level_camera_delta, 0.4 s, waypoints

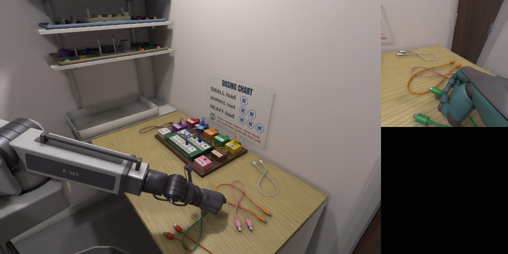R 77 664 579, 14 85 51, 96 0 -27, 0, tips 17 39 104, 20 52 102, 7 32 70, -8 29 64, -17 31 56. Base. Camera 693, -1 49 87, 100 3 0

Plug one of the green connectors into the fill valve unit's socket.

R500518500500500500501t502509495i502493495m500500501r500500501l500500502
